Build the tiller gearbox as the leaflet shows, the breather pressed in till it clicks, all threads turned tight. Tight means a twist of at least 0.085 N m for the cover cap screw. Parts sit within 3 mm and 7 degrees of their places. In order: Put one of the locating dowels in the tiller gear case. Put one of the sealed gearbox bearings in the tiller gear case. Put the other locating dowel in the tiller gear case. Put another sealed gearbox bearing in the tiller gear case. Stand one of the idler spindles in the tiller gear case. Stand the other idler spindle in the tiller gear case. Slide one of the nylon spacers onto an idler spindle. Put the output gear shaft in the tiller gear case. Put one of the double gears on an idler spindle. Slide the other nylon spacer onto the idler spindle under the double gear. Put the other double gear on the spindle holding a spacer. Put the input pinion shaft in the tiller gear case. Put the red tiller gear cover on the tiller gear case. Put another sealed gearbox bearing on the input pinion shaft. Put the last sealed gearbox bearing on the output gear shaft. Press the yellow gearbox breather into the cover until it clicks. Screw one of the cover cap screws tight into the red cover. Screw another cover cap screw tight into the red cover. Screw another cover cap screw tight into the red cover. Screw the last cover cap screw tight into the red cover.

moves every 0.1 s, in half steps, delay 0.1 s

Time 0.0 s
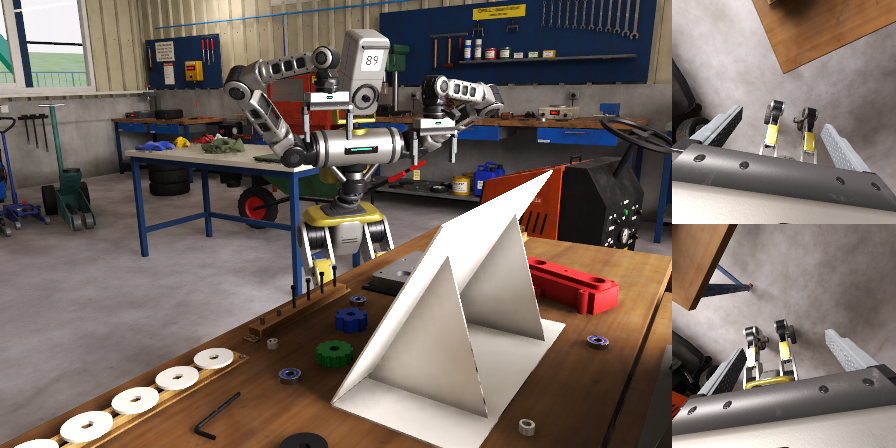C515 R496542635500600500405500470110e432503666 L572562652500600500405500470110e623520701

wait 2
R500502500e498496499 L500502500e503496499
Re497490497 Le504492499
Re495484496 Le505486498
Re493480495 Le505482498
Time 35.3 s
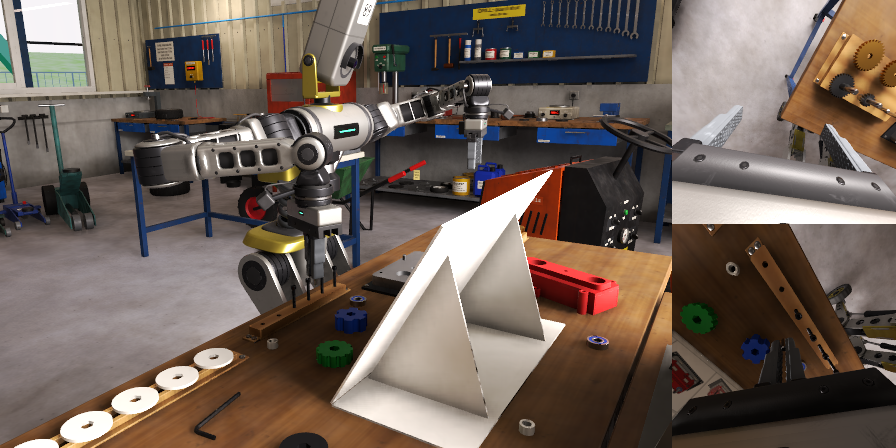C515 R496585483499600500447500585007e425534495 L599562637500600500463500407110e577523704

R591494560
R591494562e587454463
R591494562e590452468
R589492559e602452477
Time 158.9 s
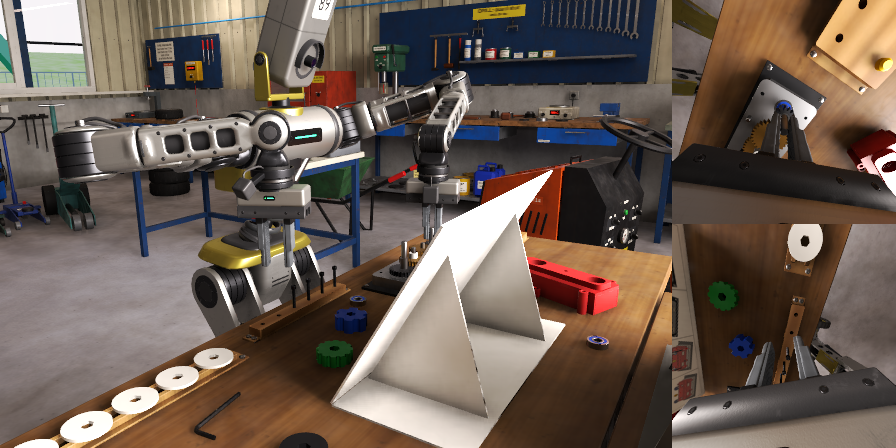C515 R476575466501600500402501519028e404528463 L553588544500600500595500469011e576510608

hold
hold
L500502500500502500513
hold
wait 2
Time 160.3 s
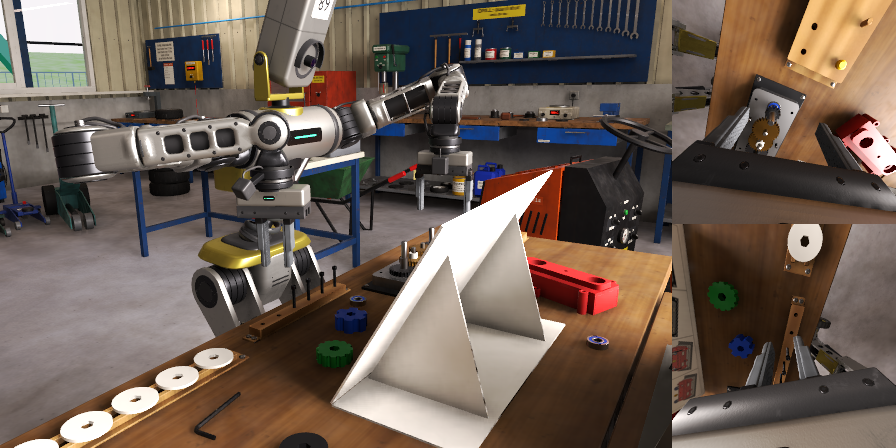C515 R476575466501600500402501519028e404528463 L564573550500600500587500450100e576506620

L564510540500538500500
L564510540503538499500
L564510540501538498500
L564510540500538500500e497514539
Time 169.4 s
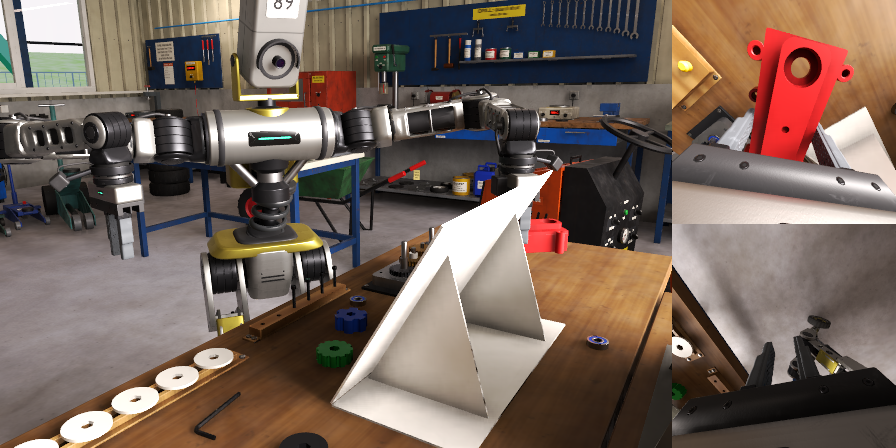C515 R406575482500600500429501570028e345528521 L587578513500600500515500401074e588521586

L476484515500464500500
L474482514500464500500
L474482514499464502500e500492513
L474484514499464502500e500492513
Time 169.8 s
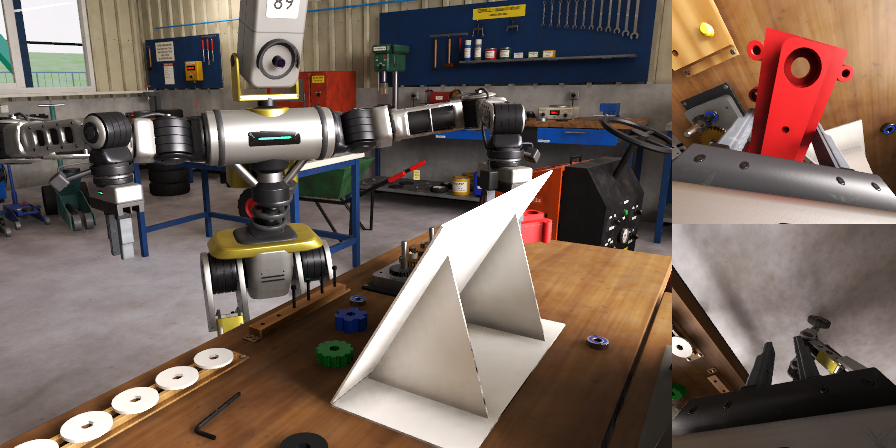C515 R406575482500600500429501570028e345528521 L582576516500600499542499409074e588521588

L476484515500464500500e499494508
L476484515502464501500
L474482512500464500500
L474482512500464500500
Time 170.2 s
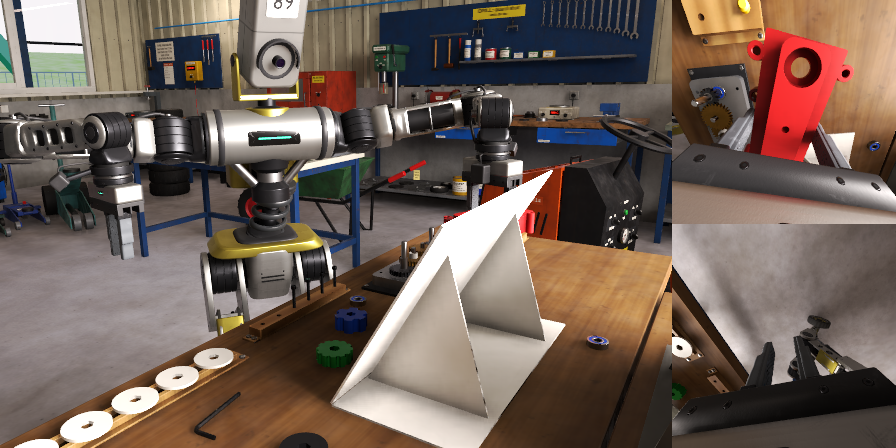C515 R406576482500600500429501570028e345528521 L576573519500600500565500424074e588520590

L476484513500466500500
L478488513500468500500
L484500509500478500500
L490512505500488500500
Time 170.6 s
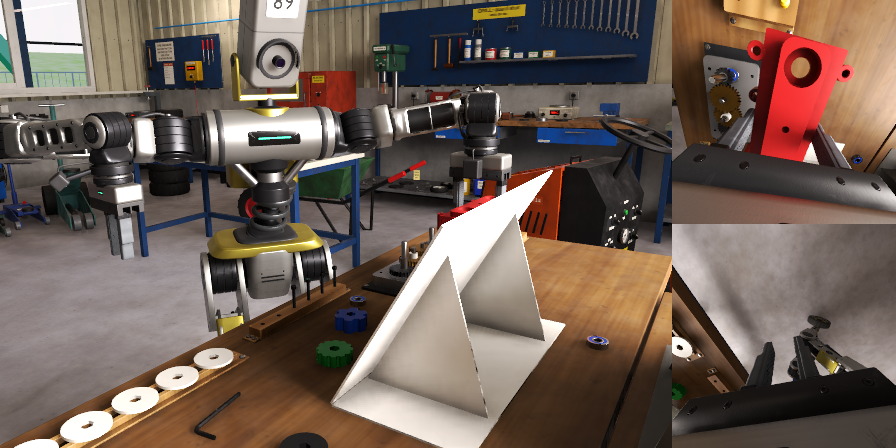C515 R406575482500600500429501570028e345528521 L572572522500600500580499440074e588520592

L497514503
L499506502
L500500500
hold
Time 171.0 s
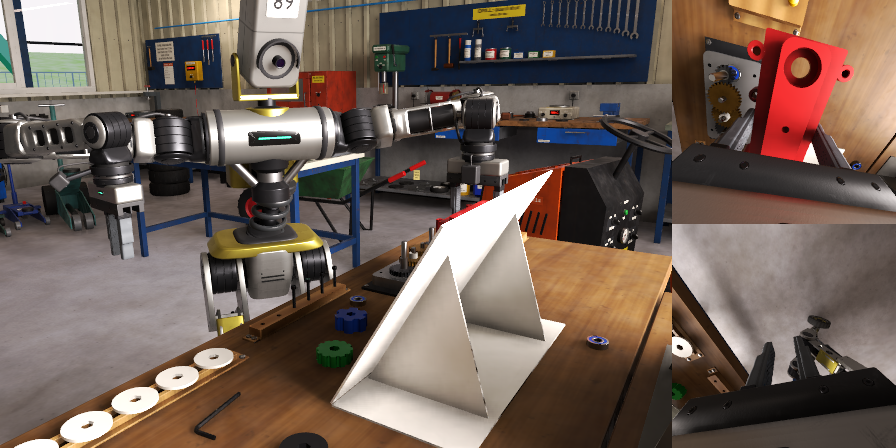C515 R406575482500600500429501570028e345528521 L572574522500600500581500442074e589521592

hold
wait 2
L482496504
L461496509
L433494516
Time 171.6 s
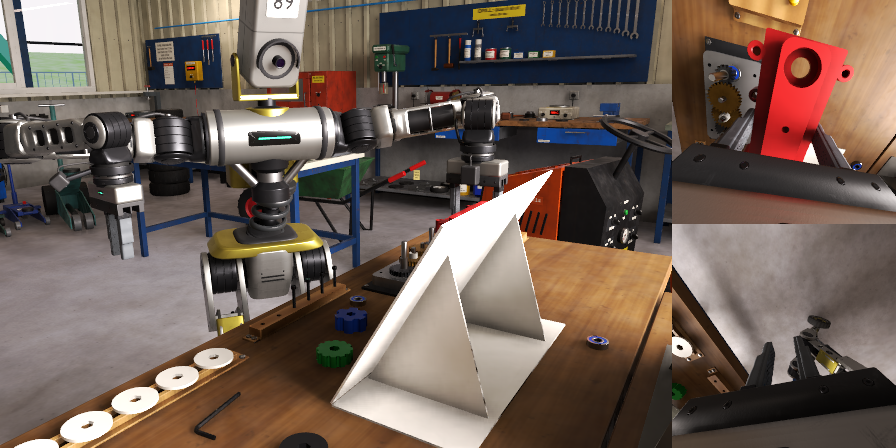C515 R406575482500600500429501570028e345528521 L569575522500600500581500442074e589521592

L411494524
L401496528501500503500e496482482
L403500527e494476475
L432516518
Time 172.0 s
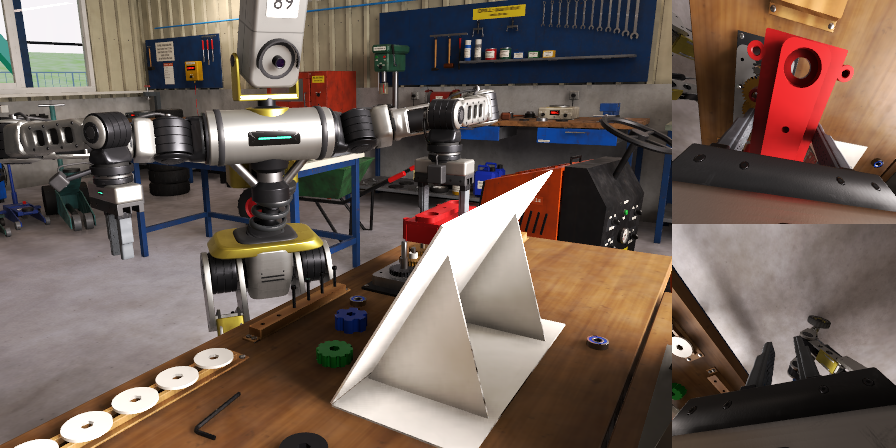C515 R406575482500600500429501570028e345528521 L551574527500600500582500442074e588518588

L462534510500500500500
L486544504
L495542502
L499532502
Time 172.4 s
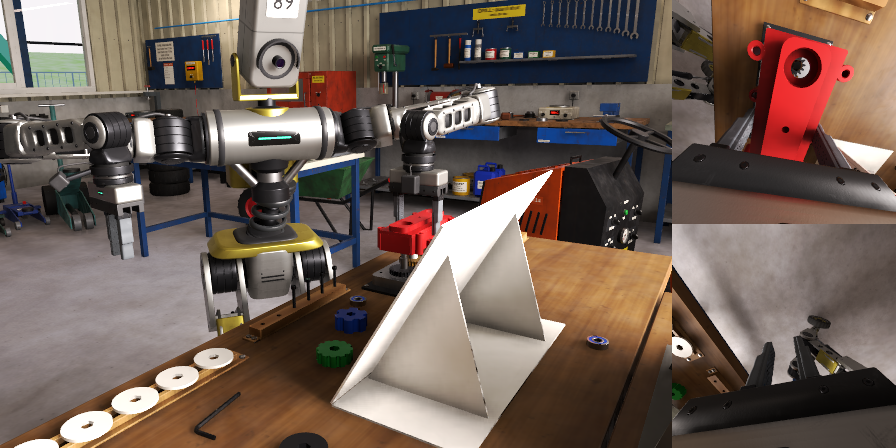C515 R406575482500600500429501570028e345528521 L543583529500600500582500442074e588519585

L500520500
L500516500
L500516500
L500514500
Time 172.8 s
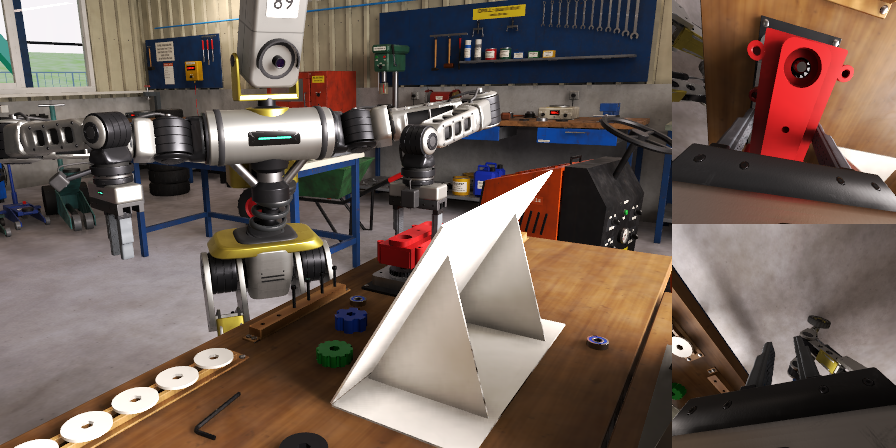C515 R406575482500600500429501570028e345528521 L543588529500600500582500442074e588521584

L500514500
L500514500
L500514500
L498510499
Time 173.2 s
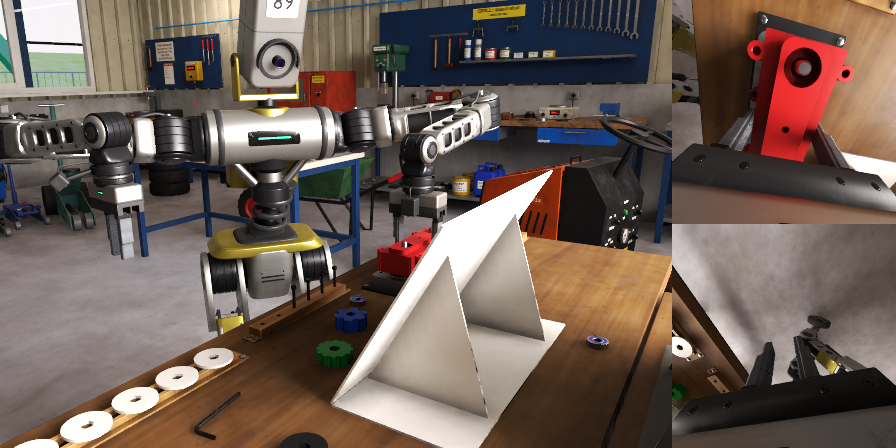C515 R406575482500600500429501570028e345528521 L543592529500600500581500442074e588522584

L498506499
L500500500
hold
hold
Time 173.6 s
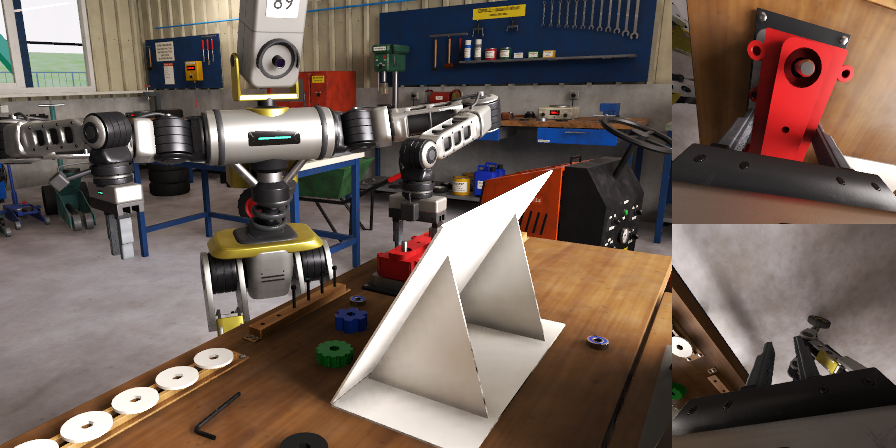C515 R406575482501600500429501570028e345528521 L543594529500600500582500442074e588523583

L500502500500500500522
hold
hold
hold
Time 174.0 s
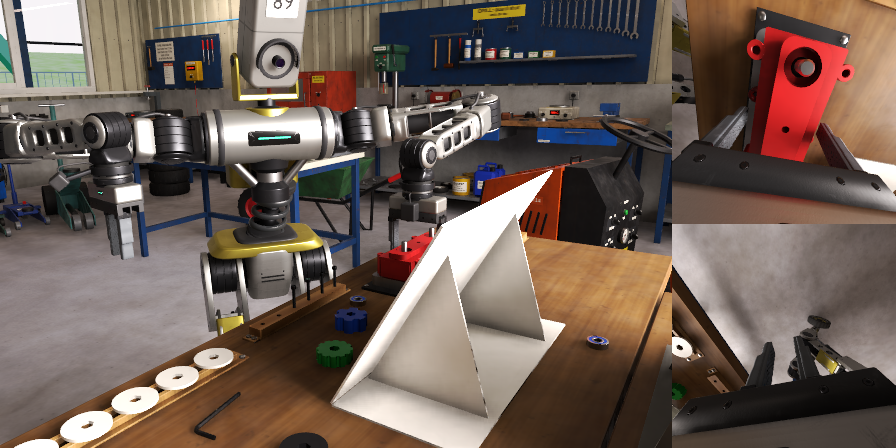C515 R406576482501600500429501570028e345528521 L543594529500600500582500442096e588523583

L500498500
L500484500
L500466500
L502438501
L508414503497498501460e499476527
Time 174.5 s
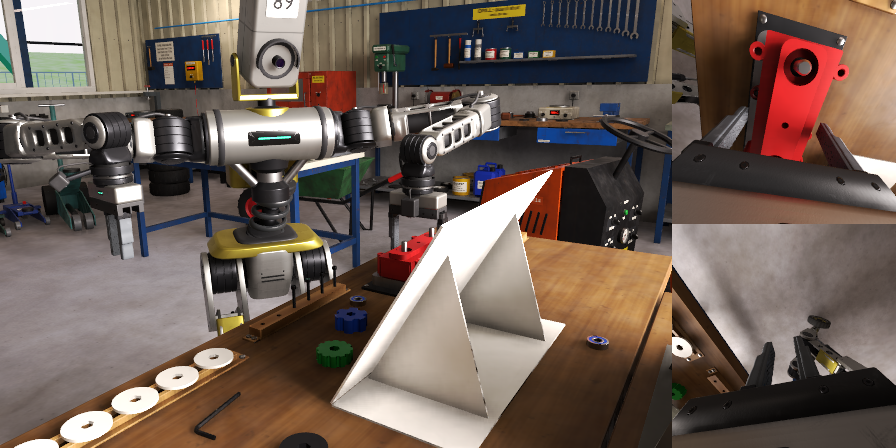C515 R406576482501600500429501570028e345528521 L543589529500600500582500442096e588521585

L537426509495494502460
L570454518492492506464
L592486522489490507500
L600504523487488506500
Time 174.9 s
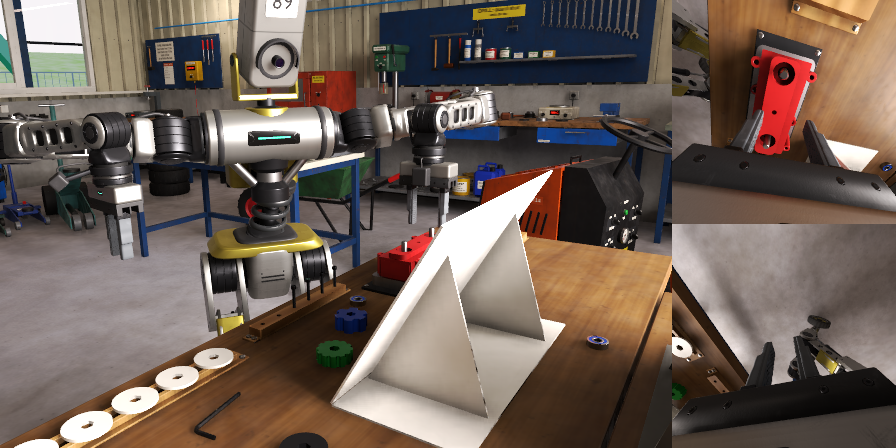C515 R406576482501600500429501570028e345528521 L553575532497600495584500446051e589525601

L602512523486488504500
L602514523486488504500
L602514523487488506500
L602512523487488506500e479536554
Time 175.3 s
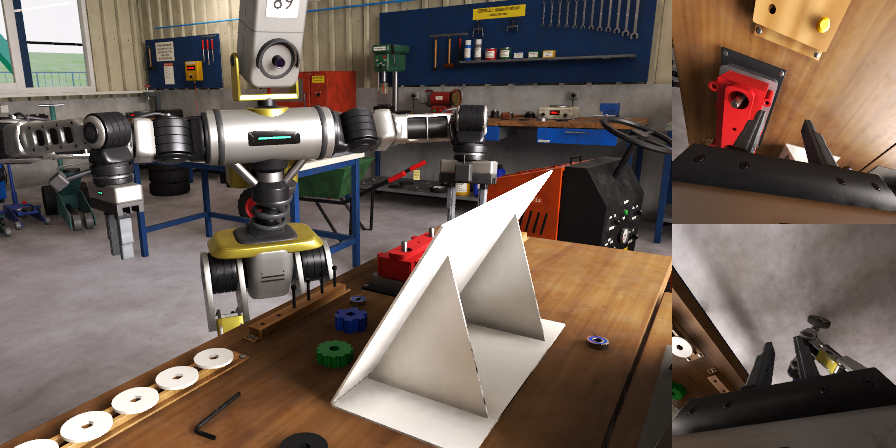C515 R406575482501600500429501570028e345528521 L575578537494599484589498454051e585535618

L602512523486488504500e480532544
L602512523486488504500e484530528
L602512523487488506500
L600512523485488505500
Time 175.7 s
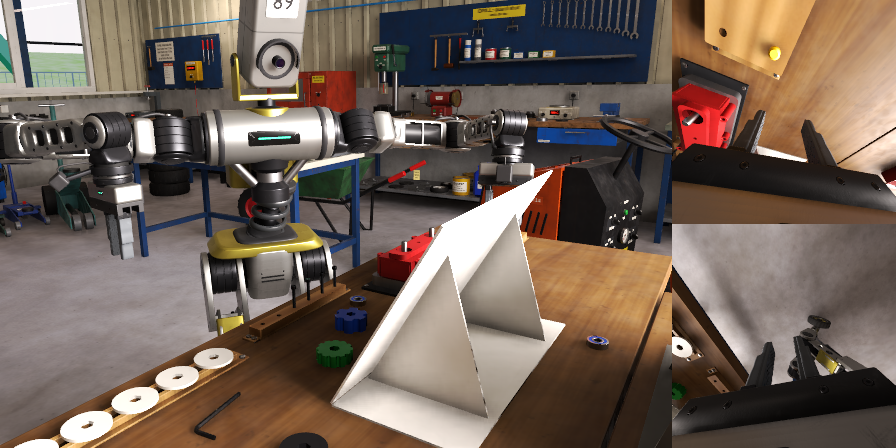C515 R406575482501600500429501570028e345527521 L597580542491596473592498462051e581541625

L600512523486488504500
L602510523486488504500
L602512523487488506500
L602512523487488506500e513492475
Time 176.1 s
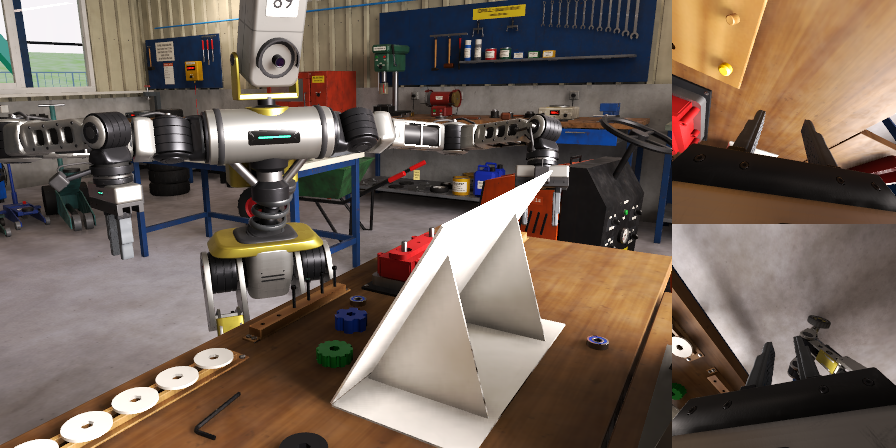C515 R406576482501600500429501570028e345527521 L619583547490592463595498470051e582540624

L598510522486488504500
L589508519488490504500
L569506514490492503500
L550504509493494502500
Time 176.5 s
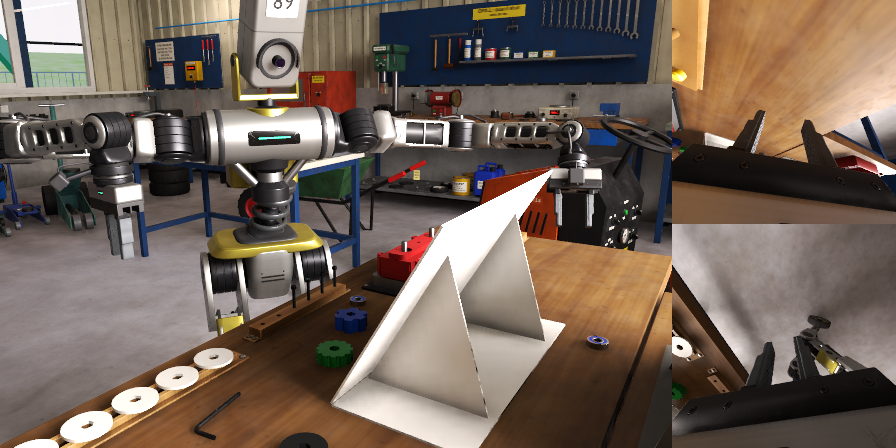C515 R406575482501600500429501570028e345528521 L639585552489588453597500478051e585536617

L528504506
L514502503498498499500
hold
hold
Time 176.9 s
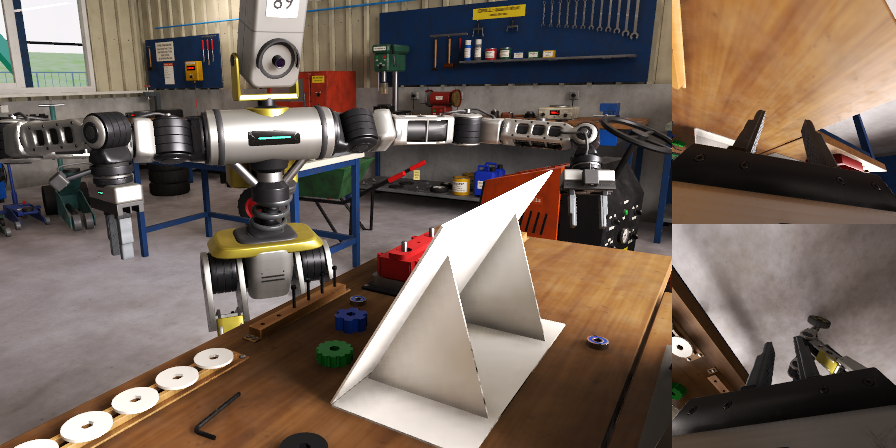C515 R406575482501600500429501570028e345528521 L644586553490586450598500480051e586534614

hold
B501500496
B506500483
B512500465
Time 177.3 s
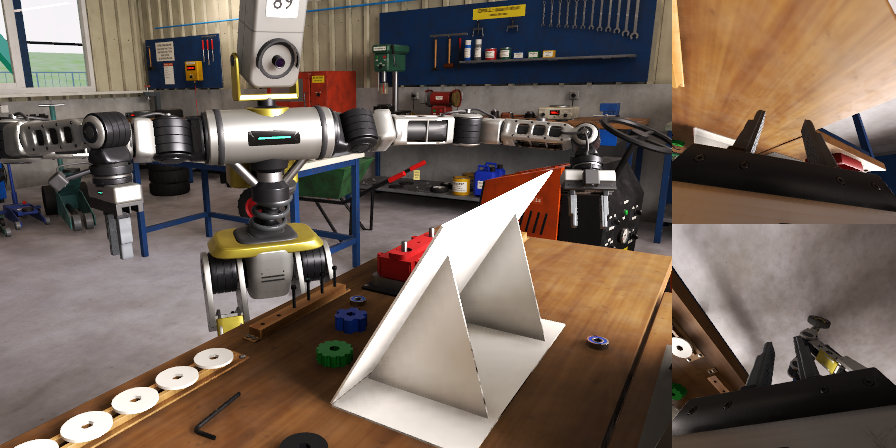C515 R404575483500600499430501571028e344528522 L644586549489586451598500478051e587534611

R499502497 L500500494 B516499450
R498502499 L500500494 B518499444
R497500501 B517499447
L500500500 B514500458
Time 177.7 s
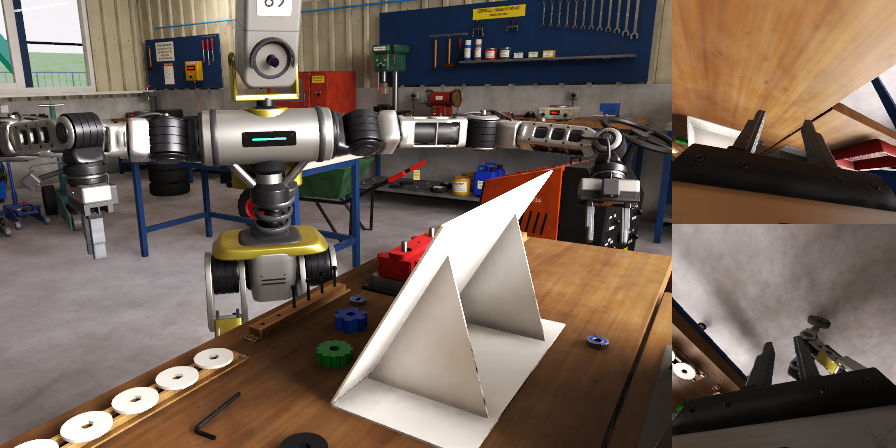C515 R390576485501600500442501581028e337528534 L638586513481586453593500463051e591534583

B508500476
L501500504 B502500487
R502498501 B499500482
L499498502500500500500 B499500465
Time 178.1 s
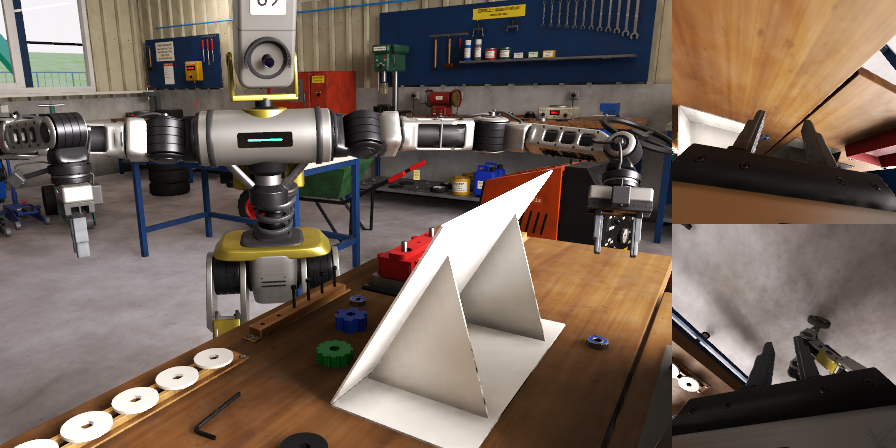C515 R385575488500600499447501585028e334528540 L633586500478586454590500457051e591534573

L499498496 B500500450
R497502501 B501500445
L498500499 B501500451
B500500466
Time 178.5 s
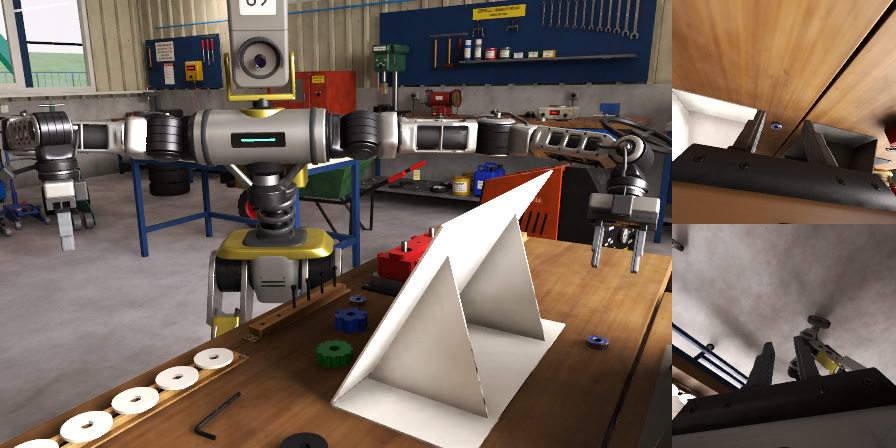C515 R372576500500600499461501592028e330528559 L620585475472587459583500444051e589534553

R503500499 L501500503 B500500485
L505500504
hold
R501500498
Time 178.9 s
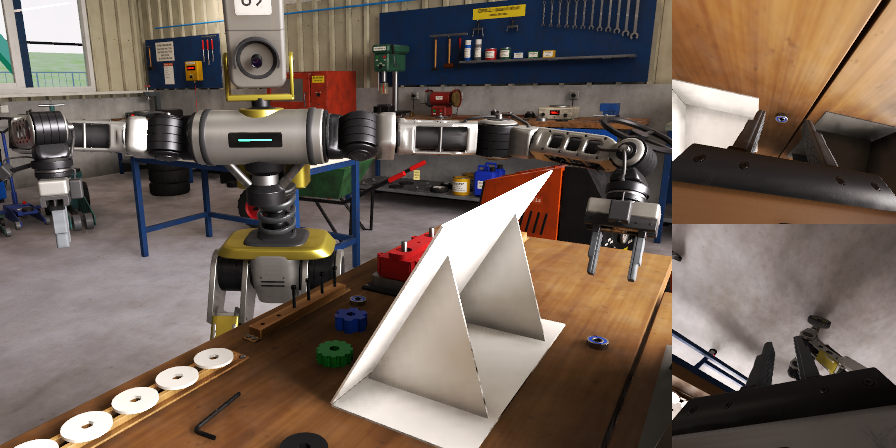C515 R371575502500600499463501593028e330528562 L617586471471586459582500442051e588534550

hold
hold
hold
L492506487
L481512470
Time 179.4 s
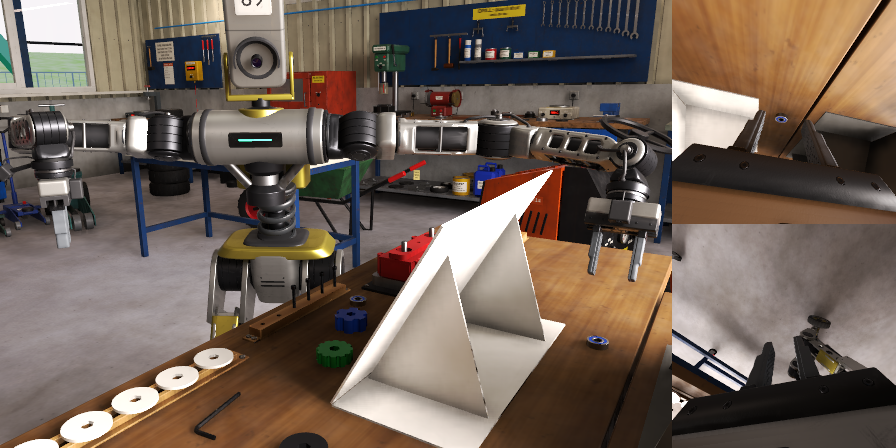C515 R371575502500600499463501593028e330528562 L617586471471586459582500442051e588534549

L464522445
L453530428
L451534423e487492440
L454532426e485502442
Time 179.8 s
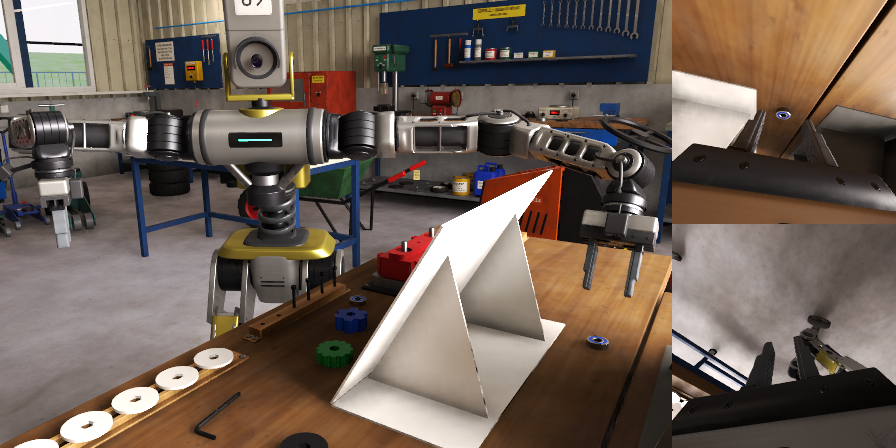C515 R371576502500600499463501593028e330528562 L609591458471587459582500442051e586530538

L463524442
L475516462
L488508481
L495502490
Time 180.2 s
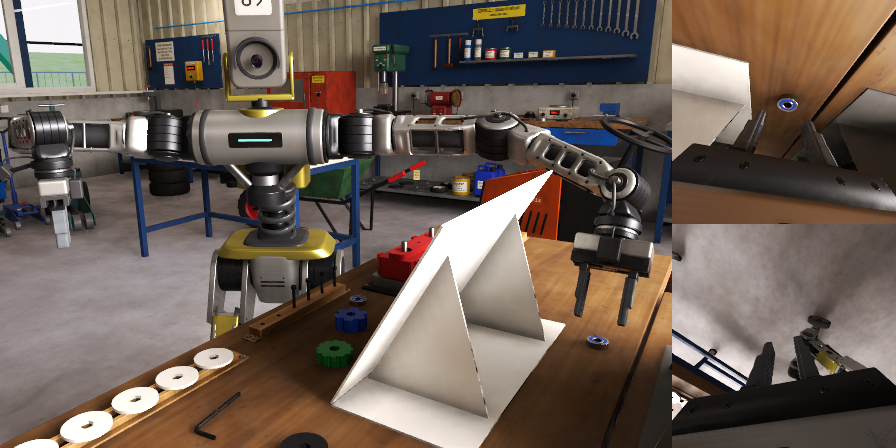C515 R371576502500600499463501593028e330528562 L602596447471587459582501442051e583531530

hold
hold
L500500500
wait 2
L500514500501498498500
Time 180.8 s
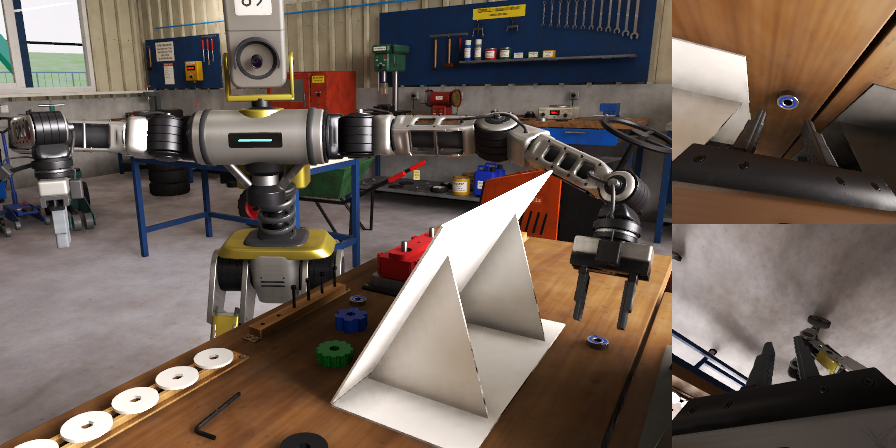C515 R371575502500600499463501593028e330528562 L602596447471586459582500442051e583531530

L500528500
L502534501
L502530501
L500520500
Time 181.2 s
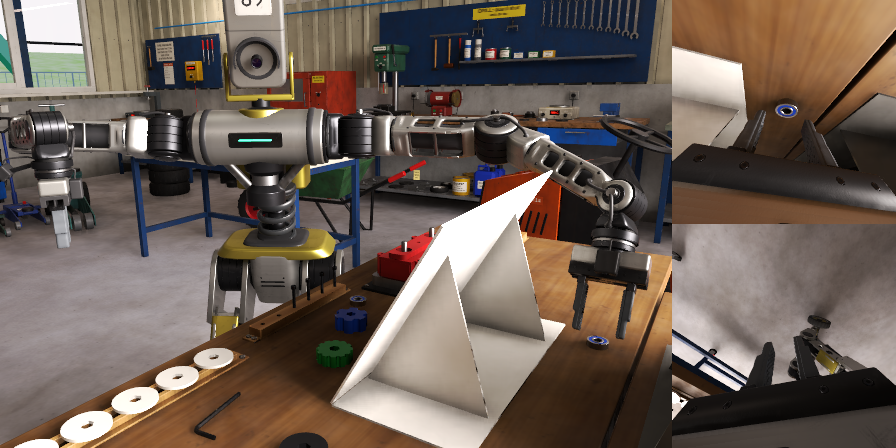C515 R371575502500600499463501593028e330528562 L602601447472587459582500443051e583533528

L500510500
hold
hold
L500500500500500500460
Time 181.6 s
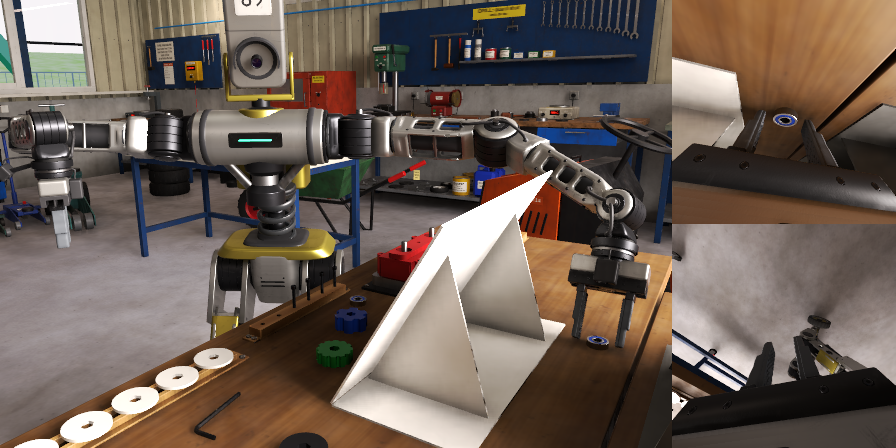C515 R371575502500600499463501593028e330528562 L602603447472587459582500443051e582533528

L500500500500500500460
L500500500500500500460
hold
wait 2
L501486503
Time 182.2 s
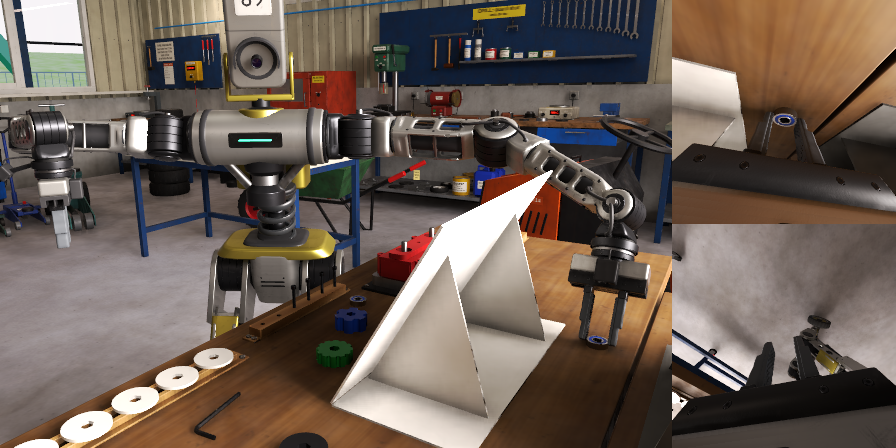C515 R371575502500600499463501593028e330528562 L602603447472587459582500443030e582533528

L504472508
L516456527
L528448546
L537446562
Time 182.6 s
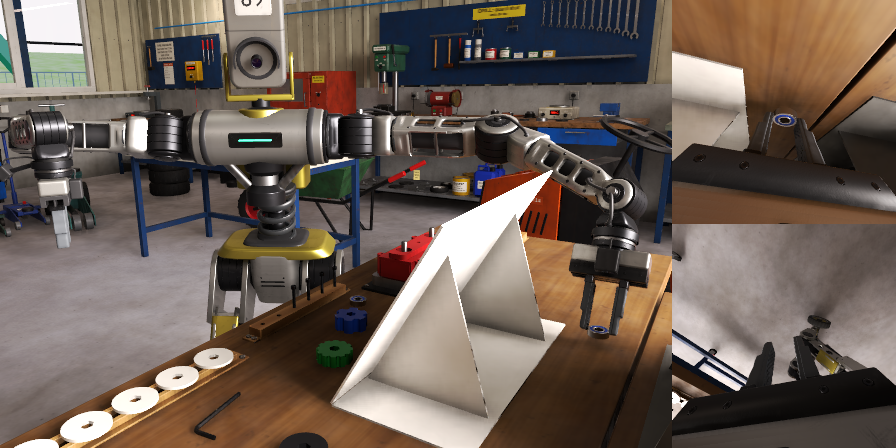C515 R371576502500600499463501593028e330528562 L604597450472587459582500443030e585531535

L537448568
L535454563
L532462554
L524472540
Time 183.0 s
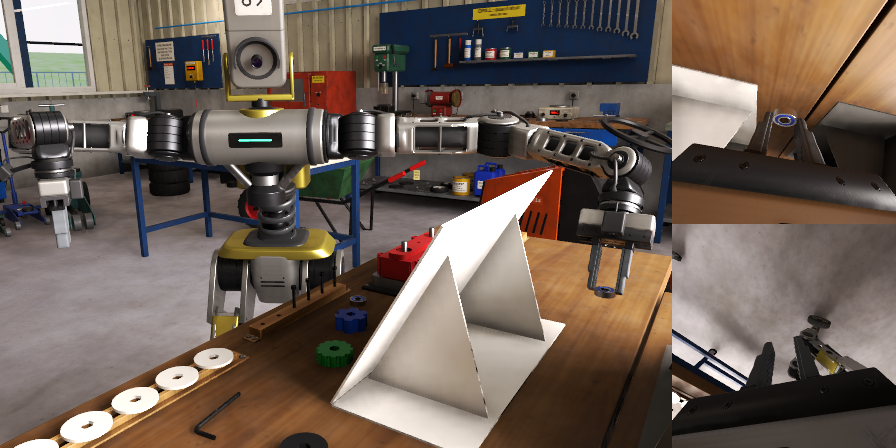C515 R371575502500600499463501593028e330528562 L612586464472587459582500443030e588533548

L516480527
L508490513
L502496505
L501498503
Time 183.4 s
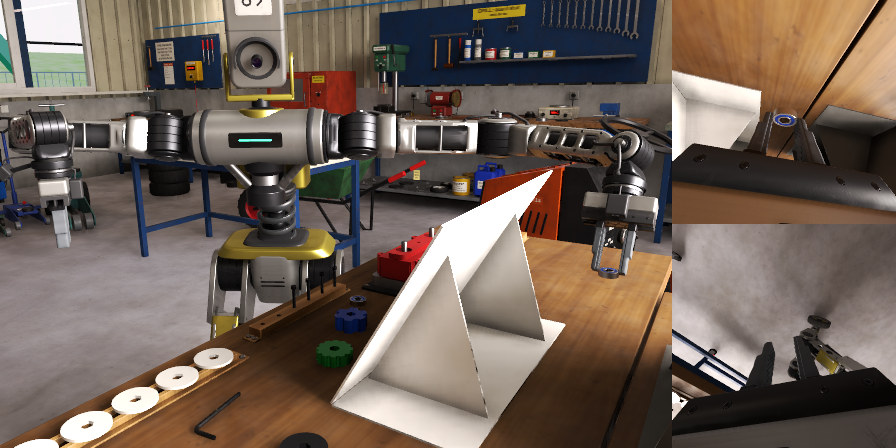C515 R371575502500600499463501593028e330528562 L615582469472587459582500443030e589533550

hold
L500500500
hold
B499500501
B492500505
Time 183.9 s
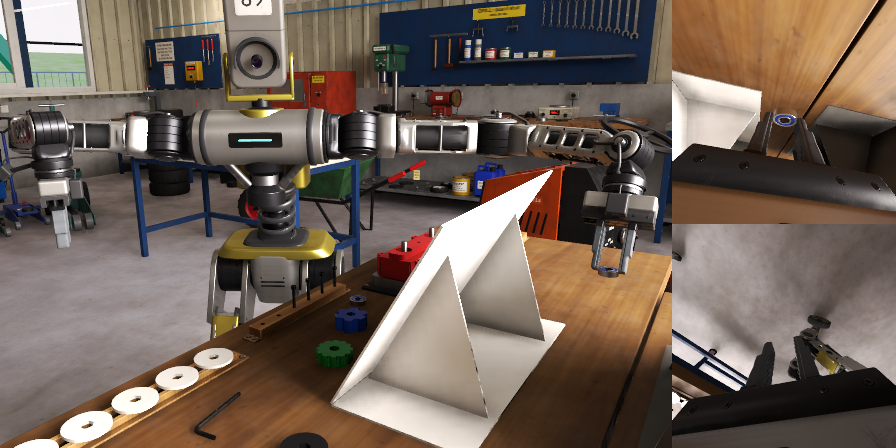C515 R371575502500600499463501593028e330528562 L615582469472587459582500443030e589533551

B479500513
B464499521
L502498507 B451499528
R501498503 B444498533
